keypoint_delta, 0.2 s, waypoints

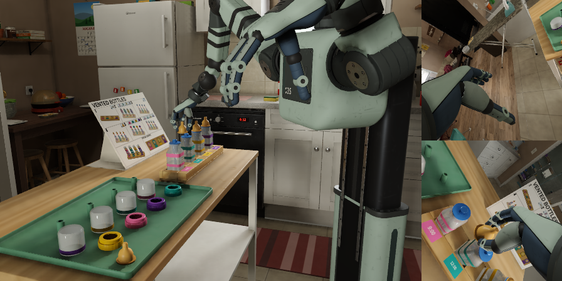R -111 269 1373, 0 100 -1, -100 0 7, 26, tips 13 19 104, 20 58 106, 6 57 105, -8 34 55. L 68 47 448, 0 100 0, 96 0 27, 81, tips 13 10 103, 18 -89 104, 3 -90 105, -11 -90 102. Base. Camera 442, 0 23 97, 100 1 0

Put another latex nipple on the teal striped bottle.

R509503534495500499505500502t500502500i500498499m500500500r500500500 L500500500 B500500500
